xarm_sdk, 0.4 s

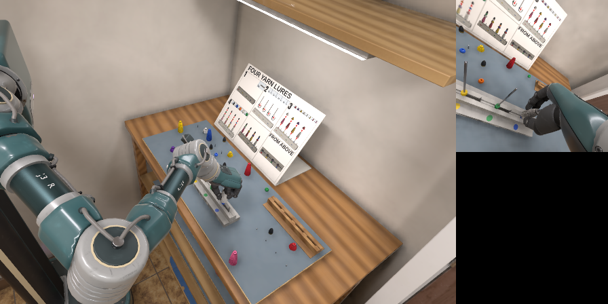R 531 -229 91, 1 -3 -100, 100 -4 1, 12, tips 16 32 125, 24 59 125, 7 59 126, -10 42 58, -22 41 53. Camera 239 -706 750, 39 65 -66, 89 -44 10
arm.set_servo_cartesian([530.6, -229.2, 91.4, 179.4, 1.6, 87.5])
arm.set_gripper_position(103)
arm.move_thumb(15.6, 32.3, 125.2)
arm.move_index(23.5, 59.0, 125.3)
arm.move_middle(6.7, 59.0, 126.1)
arm.move_ring(-9.9, 41.7, 57.9)
arm.move_little(-21.6, 41.3, 52.7)

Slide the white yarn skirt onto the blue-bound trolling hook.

arm.set_servo_cartesian([530.1, -229.8, 86.7, 179.3, 1.6, 87.5])
arm.set_gripper_position(0)
arm.move_thumb(15.6, 41.5, 122.7)
arm.move_index(23.4, 56.8, 124.6)
arm.move_middle(5.9, 53.2, 124.3)
arm.move_ring(-10.0, 41.8, 57.6)
arm.move_little(-21.1, 41.0, 53.2)
